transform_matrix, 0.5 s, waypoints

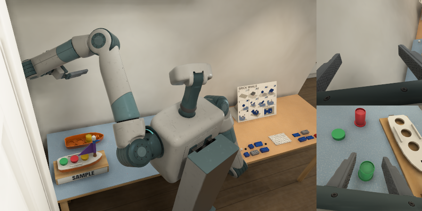R 357 -224 87, 49 57 -66, 76 -65 0, 58. L 667 160 640, 30 -91 -27, -90 -18 -41, 128. Camera -400 642 1317, 54 -56 -63, -65 -75 11
right matrix: 0.429 0.759 0.489 0.357 0.505 -0.651 0.567 -0.224 0.749 0.004 -0.663 0.087; gripper: 0.058
left matrix: -0.325 -0.896 0.304 0.667 -0.370 -0.176 -0.912 0.160 0.870 -0.409 -0.275 0.640; gripper: 0.128

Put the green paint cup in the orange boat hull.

right matrix: 0.441 0.746 0.499 0.342 0.496 -0.666 0.557 -0.239 0.748 0.002 -0.664 0.078
left matrix: -0.325 -0.895 0.305 0.668 -0.371 -0.177 -0.912 0.160 0.870 -0.409 -0.274 0.640
